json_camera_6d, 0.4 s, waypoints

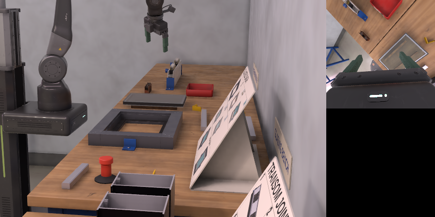R -29 -286 2198, 3 80 60, 64 45 -63, 110. Base. Camera 495, 1 -97 -23
{"arm": {"position": [-0.029, -0.286, 2.198], "rotation": [0.772, -0.403, 0.492, 0.635, 0.447, -0.630], "gripper": 0.110}, "base": [0.000, 0.000, 0.000]}

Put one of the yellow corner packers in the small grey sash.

{"arm": {"position": [-0.029, -0.287, 2.199], "rotation": [0.771, -0.404, 0.492, 0.635, 0.446, -0.630], "gripper": 0.110}, "base": [0.058, -0.063, 0.020]}
